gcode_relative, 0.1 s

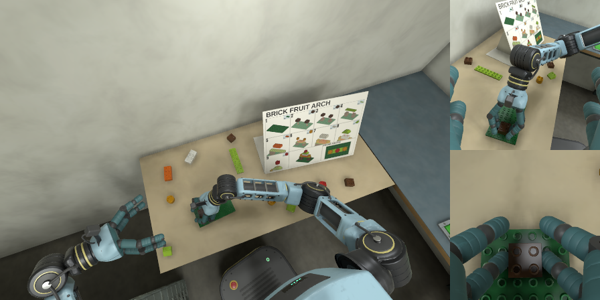R 462 80 815, 8 56 -82, 99 -14 0, 25, tips 19 -21 131, 19 20 131, -19 21 131, -19 -21 131. L 448 195 1114, 3 -96 -27, -98 -9 19, 112, tips 19 66 131, 19 -66 131, -19 -66 131, -19 66 131. Base. Camera 256 61 1708, 39 -22 -89, -54 -84 -3

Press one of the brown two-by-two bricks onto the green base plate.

T1 G91 G1 X0.4 Y-0.2 Z2.0 A0.0 B0.0 C0.0 S76.8
T1 M100 (thumb) 0.0 -5.5 0.0
T1 M100 (index) 0.0 5.4 0.0
T1 M100 (middle) 0.0 10.3 1.1
T1 M100 (ring) 0.0 -10.3 1.1
